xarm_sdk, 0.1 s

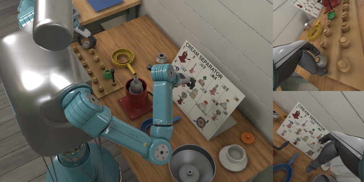R 480 -207 290, 0 0 -100, 100 0 0, 96, tips 15 -12 123, 21 106 124, 4 106 125. L 347 526 22, 1 -1 -100, -69 72 -2, 63, tips 15 -7 125, 21 -86 126, 4 -86 125. Base. Camera -68 -804 1333, 30 53 -80, 86 -51 -1
right.set_servo_cartesian([479.9, -206.8, 290.2, 180.0, 0.0, 90.0])
right.set_gripper_position(850)
right.move_thumb(15.0, -12.0, 123.1)
right.move_index(21.2, 105.6, 124.3)
right.move_middle(4.0, 106.3, 125.3)
left.set_servo_cartesian([346.5, 526.5, 21.6, -179.0, 0.0, -136.1])
left.set_gripper_position(562)
left.move_thumb(14.7, -7.5, 124.6)
left.move_index(21.3, -85.7, 125.7)
left.move_middle(3.8, -86.2, 125.3)
base.move(0.0, 0.0, 0.0)

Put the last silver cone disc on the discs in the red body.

left.set_servo_cartesian([346.6, 526.4, 21.7, -179.0, 0.0, -136.0])
left.set_gripper_position(484)
left.move_thumb(14.7, -12.5, 124.6)
left.move_index(21.3, -81.7, 125.7)
left.move_middle(3.8, -81.2, 125.3)
